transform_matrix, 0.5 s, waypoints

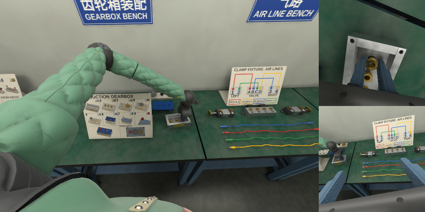R 421 -583 1372, 77 40 -50, 46 -89 1, 110. L 716 11 859, 0 0 -100, -91 -42 0, 23. Base. Head 16 47. Camera 138 17 1591, 65 19 -74, 28 -96 -1
right matrix: 0.439 0.461 0.771 0.421 0.236 -0.888 0.396 -0.583 0.867 0.008 -0.499 1.372; gripper: 0.110
left matrix: 0.421 -0.907 -0.004 0.716 -0.907 -0.421 0.000 0.011 -0.002 0.004 -1.000 0.859; gripper: 0.023
base: 0.000 0.000 0.000
head: 0.279 0.820

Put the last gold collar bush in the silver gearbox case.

right matrix: 0.438 0.461 0.772 0.421 0.237 -0.888 0.395 -0.583 0.867 0.009 -0.498 1.372
left matrix: 0.423 -0.906 0.003 0.716 -0.906 -0.423 0.005 0.011 -0.003 -0.005 -1.000 0.844; gripper: 0.000
